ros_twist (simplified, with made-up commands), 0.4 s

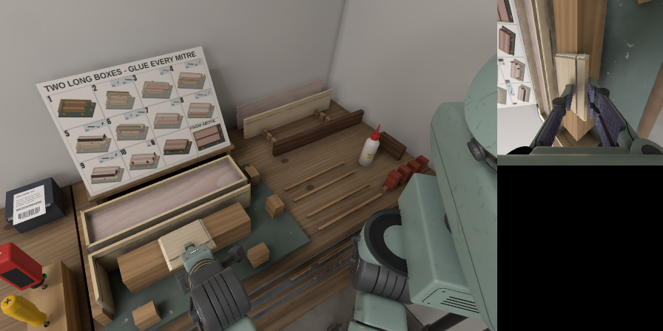R 623 50 103, 52 -51 -68, -49 48 -73, 22. Base. Camera 414 300 693, 19 -67 -71, -96 -27 -1

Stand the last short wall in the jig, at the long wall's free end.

twist: {linear: {x: 0.000, y: 0.000, z: 0.000}, angular: {x: 0.00, y: 0.00, z: 0.00}}
gripper: {position: 0.000}
cmd_vel: {linear: {x: 0.000, y: 0.000}, angular: {z: 0.000}}
